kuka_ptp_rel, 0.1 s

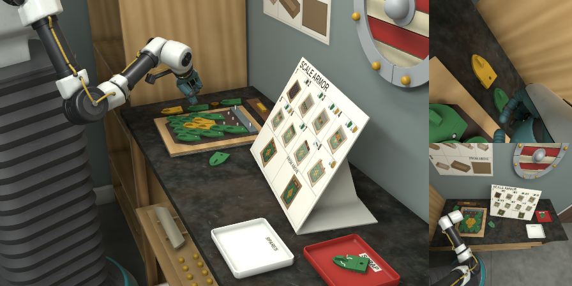R joints -1 23 113 37 -76 -60, 437 -292 52, 29 -27 -92, 48 87 -11, 3, tips 17 34 106, 18 60 108, 6 44 74, -10 40 66, -21 39 60. Torso joints 456. Base. Camera -675 -1574 748, 61 66 -44, 72 -69 -4

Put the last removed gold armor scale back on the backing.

PTP_REL {A1 -1.66, A2 -4.03, A3 1.40, A4 -2.01, A5 1.28, A6 -2.63}
GRIP(2.8)
